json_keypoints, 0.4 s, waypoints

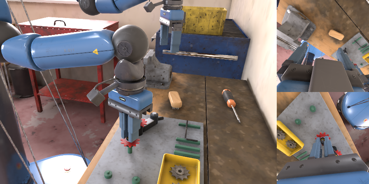R 459 -299 867, 0 0 -100, -80 60 0, 13. L 575 47 1002, 0 0 -100, 29 -96 0, 94. Base. Camera 491 -740 1202, -3 89 -45, 100 4 2
{"right": {"points": [459.5, -298.6, 986.9, 472.6, -308.7, 866.9, 446.1, -288.8, 866.9]}, "left": {"points": [574.9, 46.7, 1122.2, 591.1, -7.9, 1002.1, 558.6, 101.4, 1002.2]}, "base": [0.0, 0.0, 0.000]}

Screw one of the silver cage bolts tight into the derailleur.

{"right": {"points": [459.8, -298.6, 987.1, 475.4, -293.5, 867.0, 444.0, -304.1, 867.1]}}
